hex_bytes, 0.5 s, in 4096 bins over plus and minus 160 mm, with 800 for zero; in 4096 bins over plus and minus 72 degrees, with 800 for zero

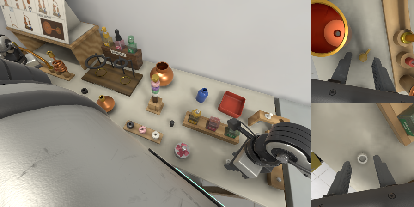R 256 454 69, 0 100 0, 74 0 68, 42. L -572 455 441, -18 97 18, 73 1 68, 38. Base. Head 37 57. Camera 502, 0 84 54, 100 0 0

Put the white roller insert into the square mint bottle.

7EF8059328008008009E8800800800800800800A69800800800800800
